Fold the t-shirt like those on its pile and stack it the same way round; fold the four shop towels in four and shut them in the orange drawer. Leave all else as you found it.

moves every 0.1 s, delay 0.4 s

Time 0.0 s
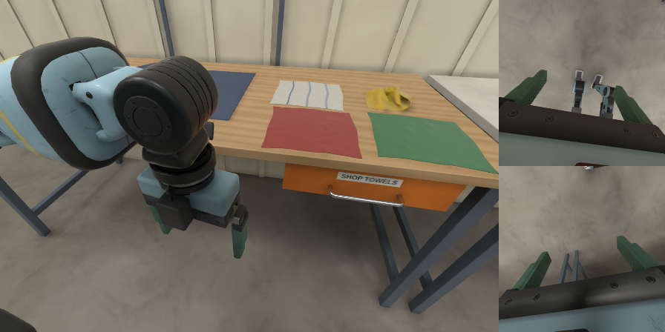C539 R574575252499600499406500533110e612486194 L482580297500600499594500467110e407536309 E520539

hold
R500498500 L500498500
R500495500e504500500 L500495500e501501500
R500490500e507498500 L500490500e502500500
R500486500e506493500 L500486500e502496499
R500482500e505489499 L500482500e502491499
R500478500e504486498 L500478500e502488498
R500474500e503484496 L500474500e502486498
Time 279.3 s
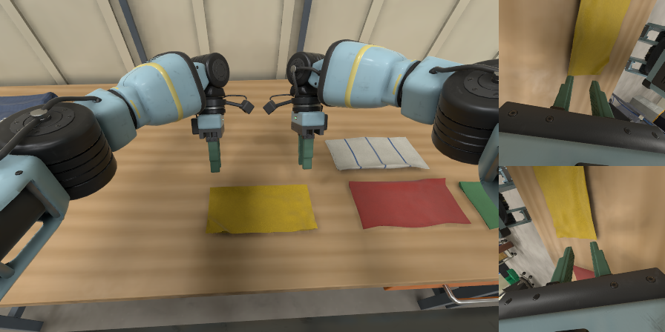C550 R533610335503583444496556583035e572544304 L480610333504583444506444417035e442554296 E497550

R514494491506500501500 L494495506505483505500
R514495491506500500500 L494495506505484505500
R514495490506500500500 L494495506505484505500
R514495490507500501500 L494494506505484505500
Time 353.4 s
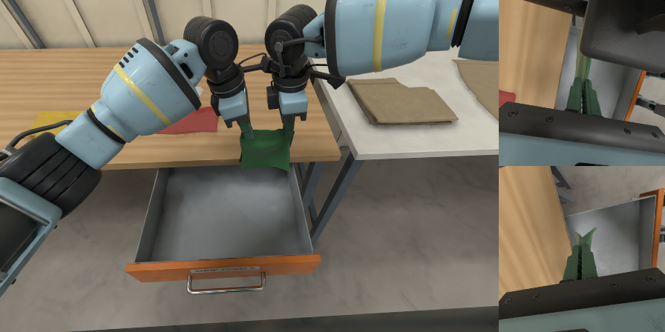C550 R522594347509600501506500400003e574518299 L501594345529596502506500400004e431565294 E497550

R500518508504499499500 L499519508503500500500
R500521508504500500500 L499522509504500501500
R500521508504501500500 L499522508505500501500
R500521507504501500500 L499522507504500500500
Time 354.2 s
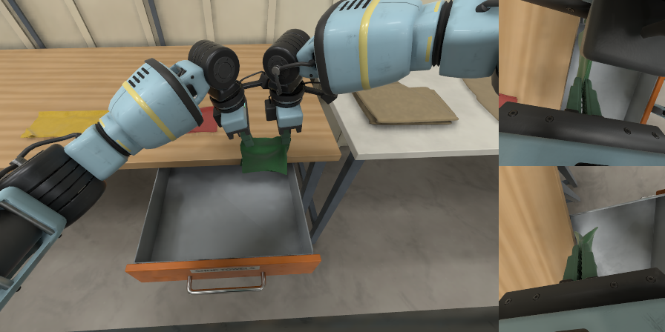C550 R521605351509599507507506400003e572524301 L501605350529595509507507400004e431570293 E497550

R500521503505500500500 L499522503505501500500
R500522502505500500500 L499522503505501500500
R500522502505501500500 L499523502505500501500
R500522501505501500500e502516502 L499522501505500501500
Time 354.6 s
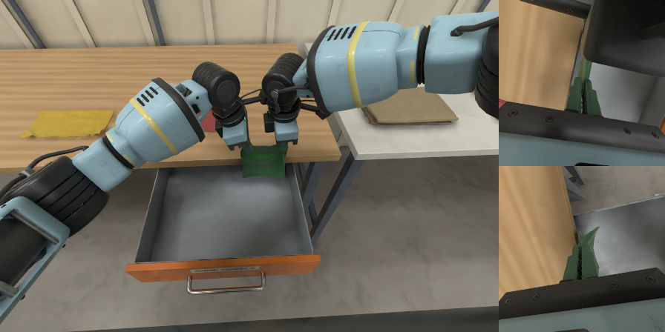C550 R521614354509599513506513401003e571528302 L500614352529595514506513401004e431575291 E497550

R500521500505500500500e506520502 L499522500505500501500
R501520496504500500500e508519501 L500520497504500500500
R501518491504500500500e510516500 L500518492504500500500
R501514486504500500500e512513499 L500513486504500501500
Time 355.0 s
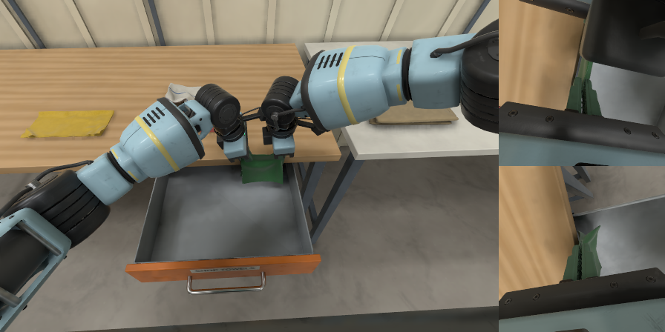C550 R521623355509598519506519402003e570532303 L500622353529594520506519402004e430580289 E497550

R501511482503500500500e515512498 L500511482503500501500
R501510481503500500500e514514498 L500509482503500500500
R501512481502500500500e518526496 L501511481503500500500
R500512482503500500500e524543492 L501511482503500501500
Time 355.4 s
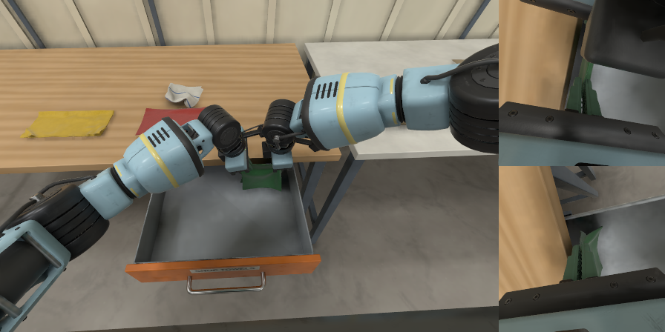C550 R521632353508596526506526404003e573540303 L500632352529592527506526404004e427585286 E497550

R502512482504501500500e524551488 L501511483503500501500
R502512482504500500500e520549485 L501512483504500500500
R501510482504500500500e515543484 L501510483504500500500
R501512482504500500500e511539484 L500511482504500501500
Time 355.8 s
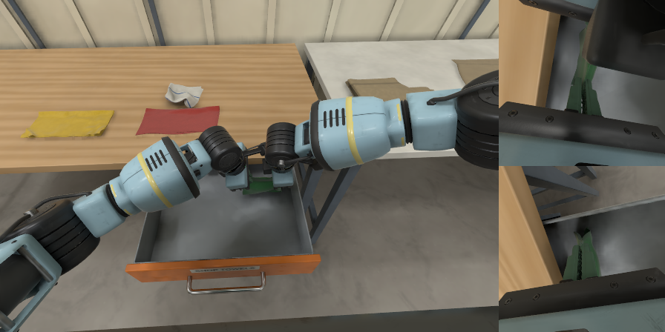C550 R521637345508595530506530405003e580548303 L501637344528591531506531405004e423590282 E497550

R501512482504500500500e509535484 L500511482504500501500
R501512482504500500500e507532483 L501512483504500500500
R501512482504500500500e506530482 L501512483504500500500
R501512483504500500500e504527482 L500512483504500501500
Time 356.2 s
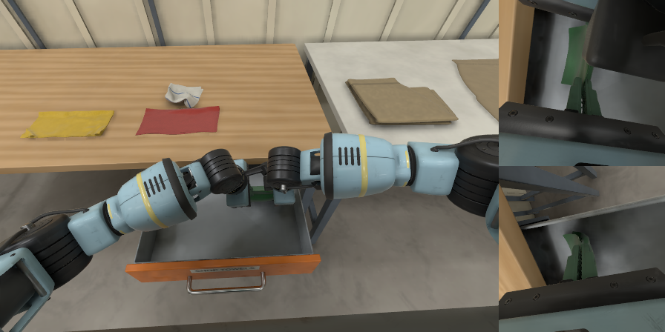C550 R522642337508593536505535407003e589569297 L501642336528589536506536407004e420595278 E497550

R501512483504500500500e504525483 L500512483503500501500
R500509486503500500500e503519486 L500509487503500500500
R501507490502500500500e501514489 L500507490
R500503496 L500503495502500500500
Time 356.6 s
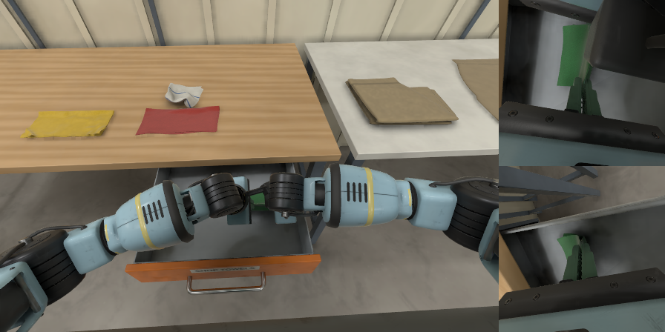C550 R522647329507591541505541409003e592583289 L502647328528587541505541409004e417599273 E497550

hold
hold
hold
hold
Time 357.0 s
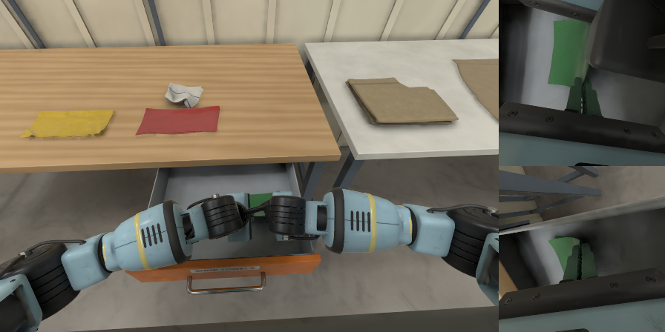C550 R523651323507589545505545411003e594592283 L502651322527585544505545411004e415603269 E497550

hold
R500500500501500500510 L500500500500500500510
R500500500501500500509 L500500500500500500508
hold
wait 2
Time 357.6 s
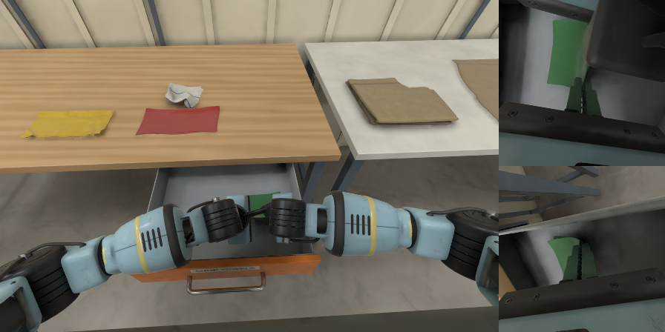C550 R523651323507589545505545411003e594593282 L502651322527585545505546411004e415603269 E497550

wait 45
R500500500500500500510 L500500500500500500510
hold
hold
hold
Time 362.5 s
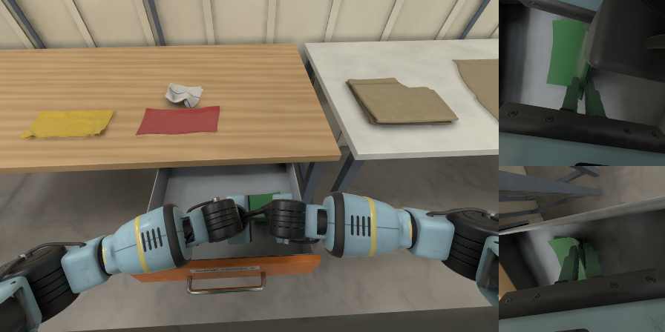C550 R523651323507588546505546411012e594593282 L502651322527585545505546411012e415603269 E497550

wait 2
R500495495499500499500 L500495496
R501488491 L500488492499499500503
R501479491 L501479491e497494506
R500472493500499500504 L501472492e497491508
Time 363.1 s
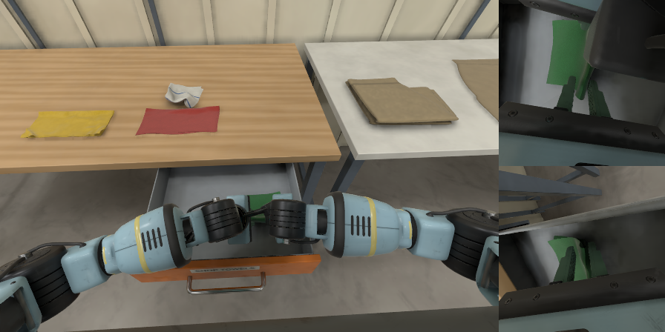C550 R523651323507588546505546411022e594593282 L502651322527585545505546411022e415603269 E497550

R500469498498498499500 L500469497499499500500
R500469503496497498500 L500468501497497498503
R501469508495496497500 L500469503495495497500
R500470510495494497504 L499470504494494497500
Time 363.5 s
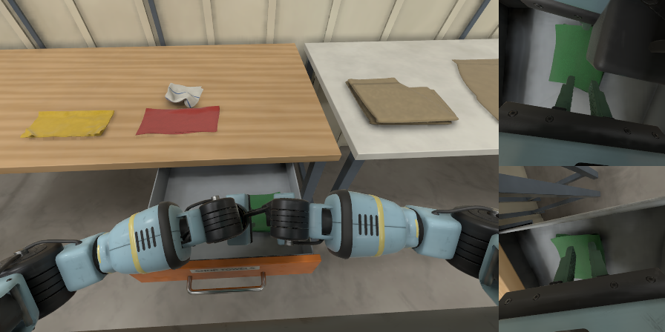C550 R523644320508589545506545411023e595591283 L502644318527585545506545411025e414602270 E497550

R500471512494492497500 L499471505494492497500
R500472514493491496505 L499472506493490496507
R499476516493489495500 L500477506493489495500
R498481517493487495504 L500482507493487495504
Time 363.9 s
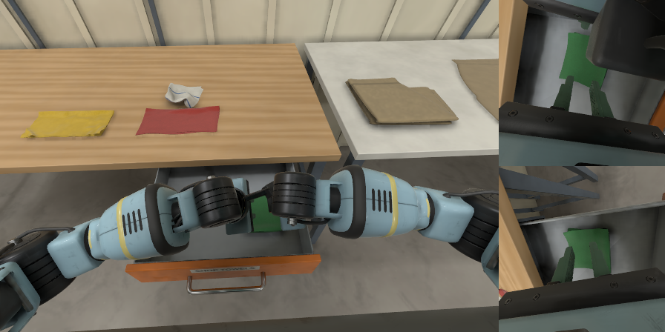C550 R523631321508591541512540409030e595586286 L502631319527587542512540409028e414598273 E497550

R499485518494486496500 L501485507494486496500
R499487519494486496503 L502487506495485496504
R498489518495485496500 L502490506495485496500
R496490517496485496504 L502491506495485496503
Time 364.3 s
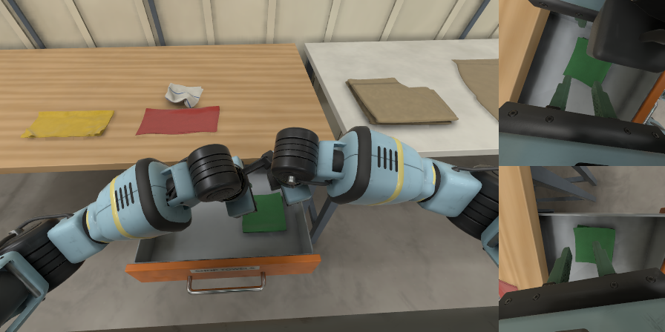C550 R523619328508594533529529409039e593578292 L501620321527589537529529409039e417595277 E497550

R497492517496485496500 L503492506496485497500
R497493517496485496500 L504492506496485497500
R496494516496484497500 L504493506496484497500
R496494516496484498505 L503494506497484497505
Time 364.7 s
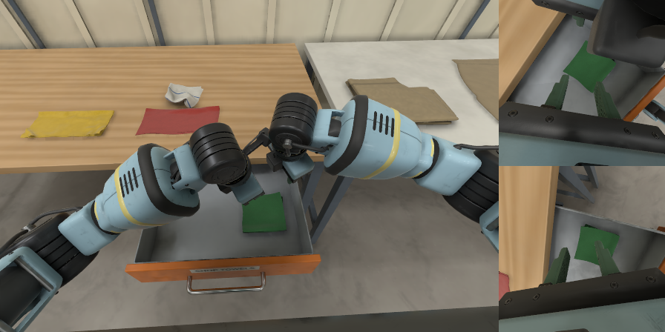C550 R522614335508596527548520415042e590571295 L502615324525590535548521415043e422594279 E497550

R496494516496484498500 L504495506497485497500
R495494516497485497500 L505496507497484498500
R495496515497485498500 L505496507497484498500e515495505
R494497515497484498504 L505496507497485498504
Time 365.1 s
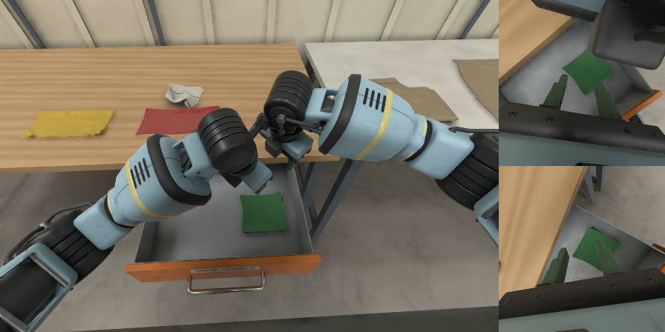C550 R520611343507597522570511430051e586566298 L504611327520592535570512429051e428594280 E497550

R495497515497484498500 L505497508497484499500
R494496514497484499503 L506497508497484499503
R494497514497484499500 L506497508497484499500
R494498513497484499500 L506498508498484499500
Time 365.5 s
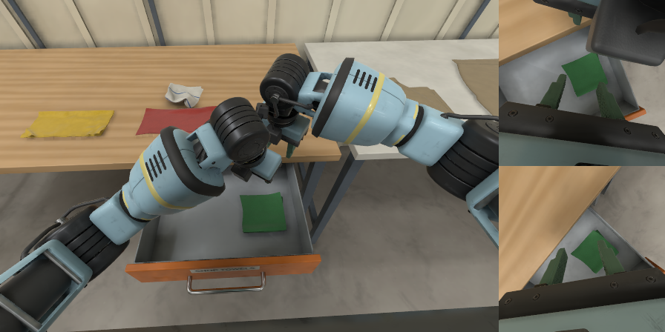C550 R518609350505598519585506448055e582563300 L505609330515593535585506448055e435593281 E497550

R494498512498484499500 L506499509498484499500
R494498512498484499504 L506499509497484499504
R493499512498484499500 L507499509497485499500
R494500511498485499500 L506499509498485500500e513488505
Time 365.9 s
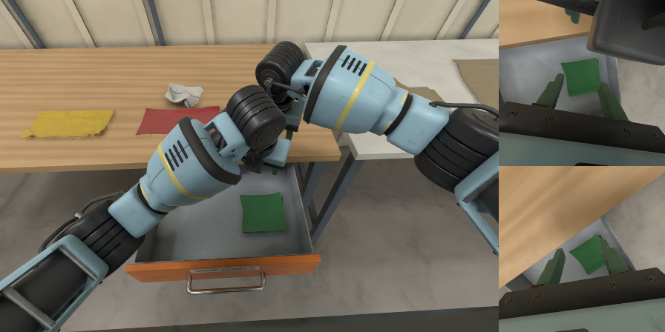C550 R515608356503599515595502470058e576560302 L508608334508594533595502470058e442591283 E497550

R495500508498487500500 L505499508499487500500e508486506
R496499506498491500500 L504499506499491500500e505489505
R498499504499495500500 L502500503
L500500501500499500500
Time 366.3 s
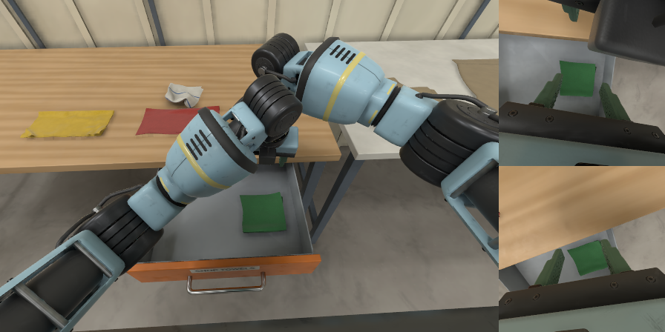C550 R512607361501599512600500494062e570557303 L511607338502595530600500494062e450588284 E497550

R500500500
hold
hold
hold
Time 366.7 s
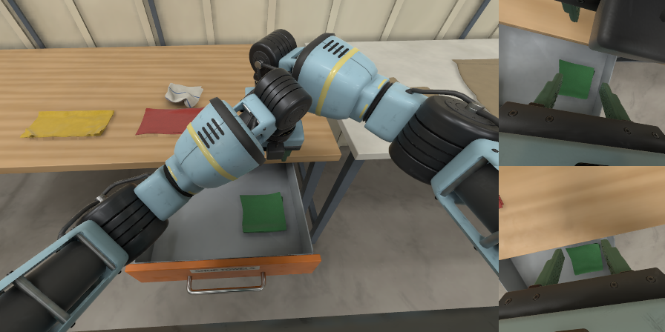C550 R511607364500600510600500506062e565556303 L512607340498596529600500505062e453584286 E497550

B501501500
B503504500
B506508500
B510513500
B513518500
B516521500
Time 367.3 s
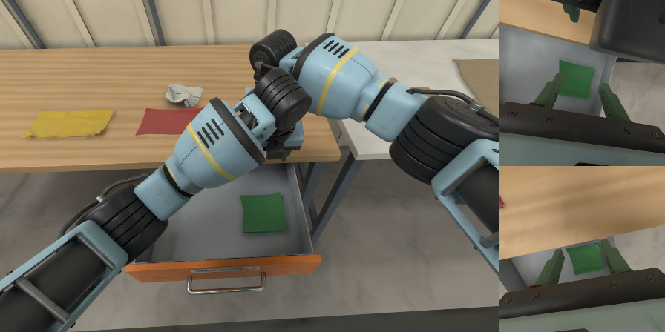C550 R511607364500599510600500506062e565556303 L512607340498596529600500505062e453584286 E497550

B518525500
B521528500
B523531500
B524533500
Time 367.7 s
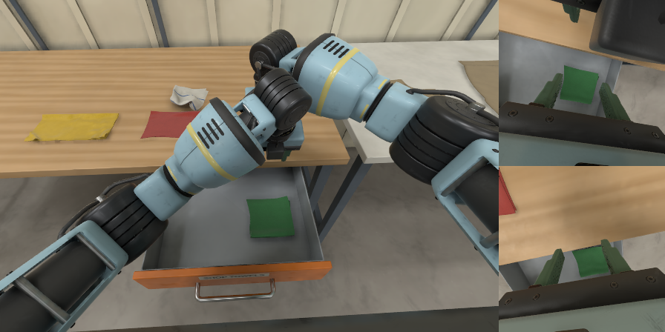C550 R511607364500599510600500506062e566556302 L512607340498596529600500505062e454584285 E497550

B525535500
B527536500
B528536500
B528537500
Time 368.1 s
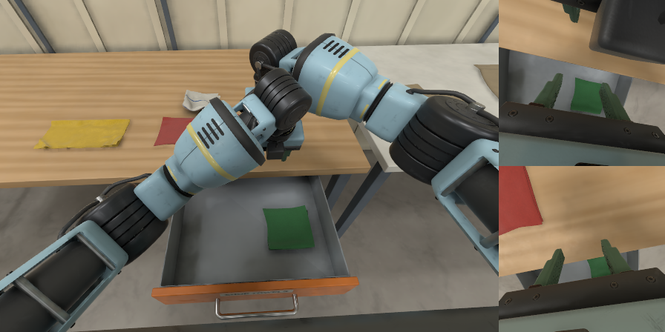C550 R511607364500599510600500506062e567556302 L512607340498596529600500505062e455584285 E497550

B527537500
B527536500
B526535500
B524533500
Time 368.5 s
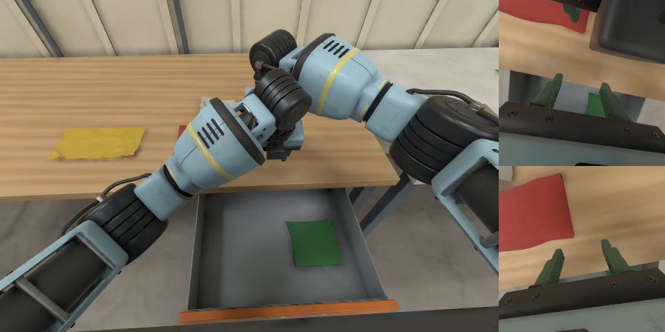C550 R511607364500599510600500506062e567556302 L512607340498596529600500505062e455584284 E497550

B522531500
B521528500
B519525500
B516521500
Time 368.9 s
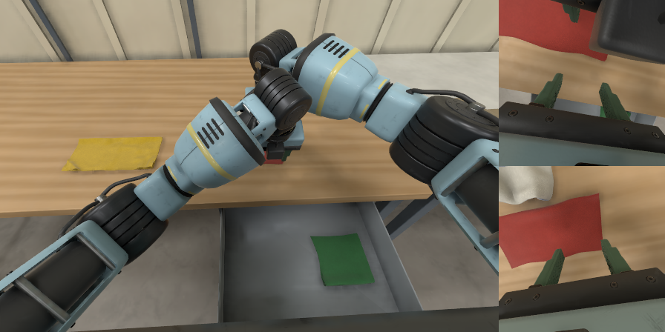C550 R511607363500599510600500506062e567556302 L512607340498596529600500505062e455584285 E497550

B512517500
B509513500
B507509500
hold
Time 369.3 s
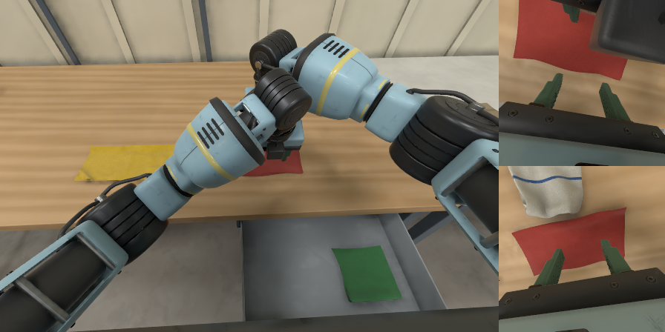C550 R511607363500599510600500506062e567556302 L512607340498596529600500505062e454584285 E497550

hold
hold
hold
hold
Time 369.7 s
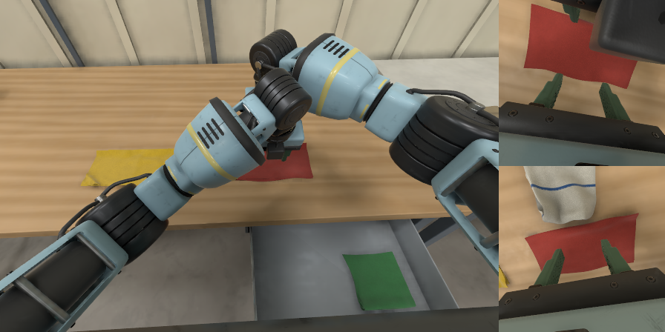C550 R511607364500599510600500506062e566556303 L512607340499596529600500505062e453584286 E497550

hold
R500500500
hold
hold
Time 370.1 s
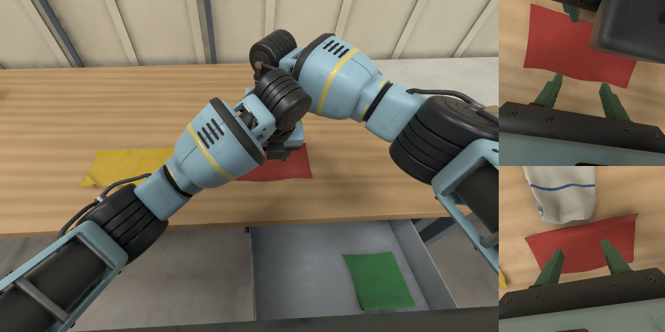C550 R511607364500599510600500506062e565556303 L512607340498596529600500505062e453584286 E497550

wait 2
Re501493501
hold
R501500501e501490501
R500504502 L499504503
R499507503 L499509506501500500500
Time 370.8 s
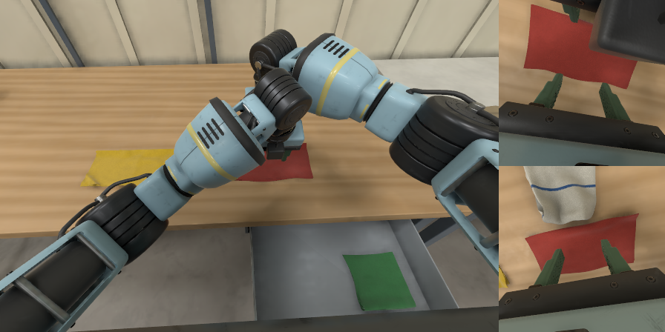C550 R511607363500599510600500506062e565556303 L512607340498596529600500505062e453584286 E497550

R498514504 L498515507502500500500e501508496
R498518506 L498517508
R499521505 L499519507502500500500
R499521503 L499521505
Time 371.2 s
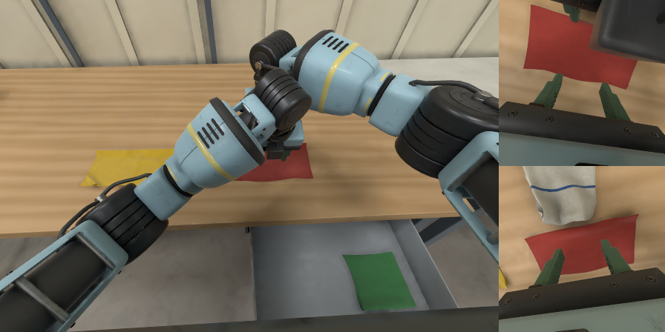C550 R511608364500599510600500506062e565553304 L512607341498596529600500505062e453584286 E497550

R500521501 L499522503502499500500
R500521501 L500521502
R500517500 L500518500
R499513500 L499512500
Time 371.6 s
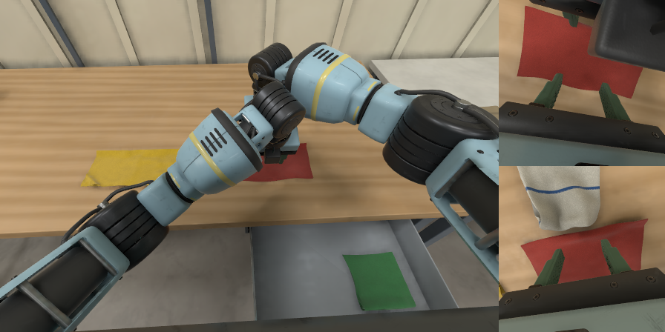C550 R510615366500600510600500506062e562556303 L511615344498595532600500505062e453587284 E497550

R500507500 L499506500
hold
hold
hold
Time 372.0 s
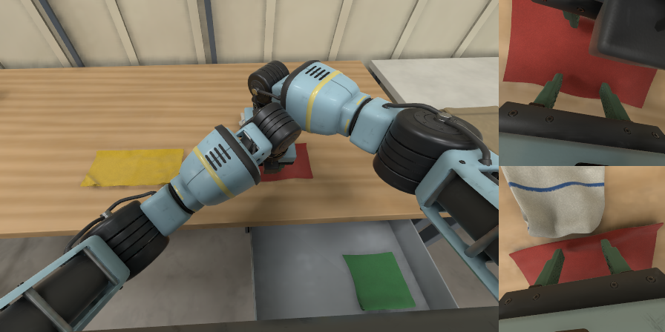C550 R510623366500600510600500506062e560560302 L511623345498594533600500506062e452590282 E497550

hold
R500501500 L500502500
R500503500 L500503500
R500504500 L500504500
R500504500 L500504500
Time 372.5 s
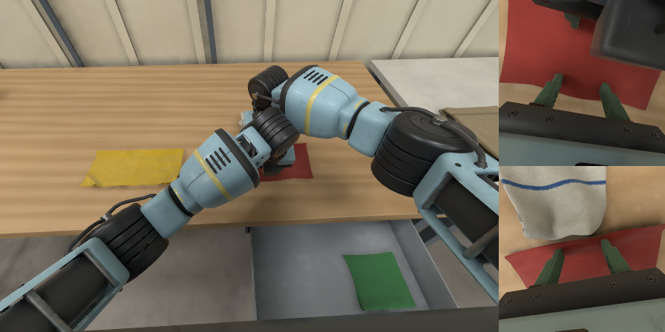C550 R510626366500600510600500506062e559561302 L511625345498594533600500506062e452591282 E497550

R500504500 L500504500
R500504500 L500505500
R500504500
R500505500
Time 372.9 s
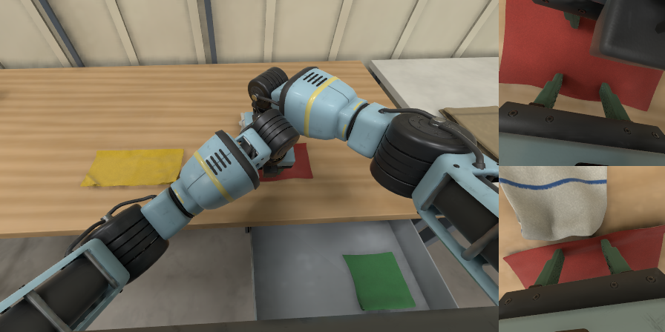C550 R510627366500600510600500506062e559562302 L511627345498594533600500506062e452592281 E497550

R500506500
R500505500
hold
hold
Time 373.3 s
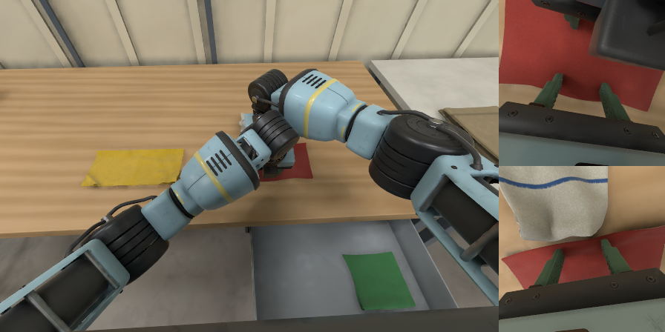C550 R510628367499599510600500505062e559562302 L511627345498594534600500506062e452592282 E497550

hold
R500504500500500499492 L500504500499500500492
hold
R501504500500500499490
hold
R502504500500500499504 L500504500499500500495
R502505500
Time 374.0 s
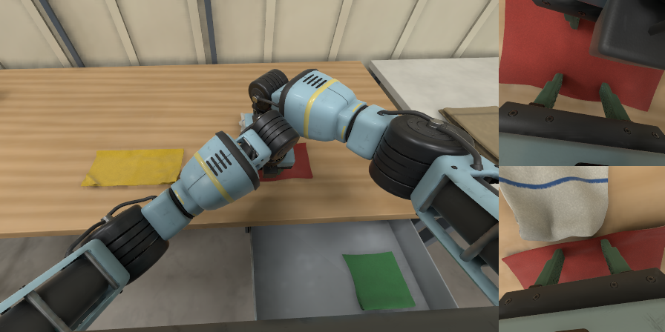C550 R510628367499599510600501505057e559562302 L511627345498594534600500506058e452592282 E497550

hold
hold
R501505500499500499492 L499504500500500501494
hold
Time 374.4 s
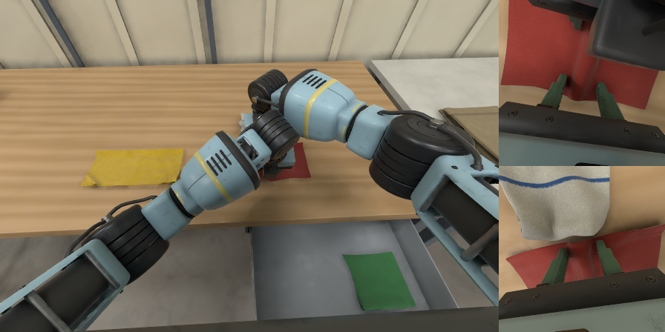C550 R510628367499599510600501506050e559562302 L511627345498594534600500506049e452592281 E497550

R502505500500500499490 L499505500499500500500
hold
R502504501500500499504 L499505500499500500494
R502505501
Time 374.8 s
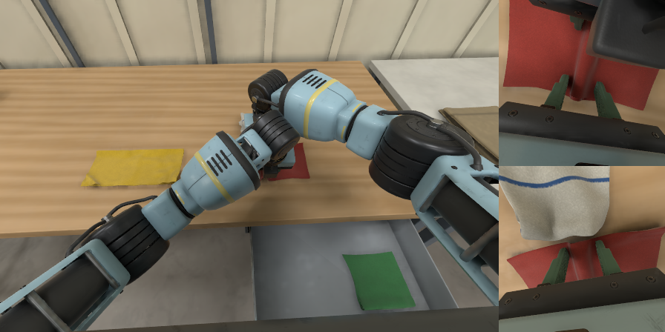C550 R510628367499599510600501506045e559562302 L511627345498594534600500506044e452592282 E497550

hold
hold
R501505500500500499492 L500504501499500501494
hold
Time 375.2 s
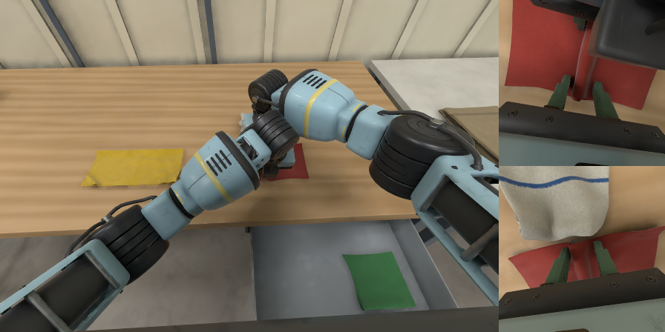C550 R510628367499599510600501506039e559562302 L511627345498594534600500506038e452592281 E497550

L499505500500500500500
hold
R502504501499501499495 L499504500499500500495
hold
R502505501500500500500 L500505501
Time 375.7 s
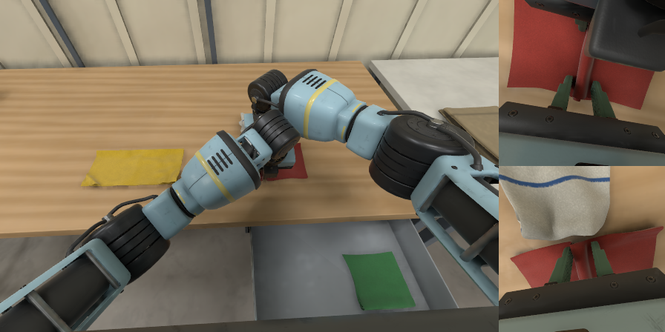C550 R509628366499599510600501506032e559562302 L511627345498594533600500506032e453591282 E497550

hold
R502505500500500499494 L499505500500500500494
hold
hold
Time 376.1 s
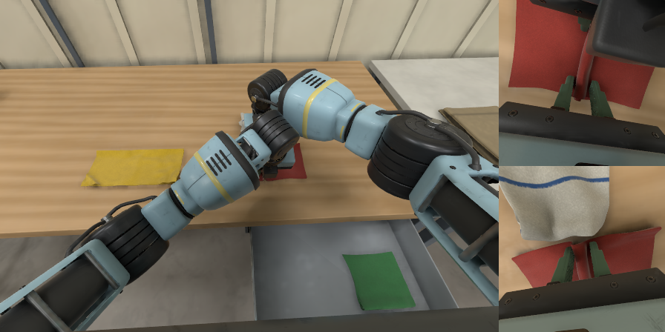C550 R510628366499600510600500505027e558562302 L511627345499594534600500505027e452592281 E497550

hold
R502505501500500499494 L499505501499500501494
hold
hold
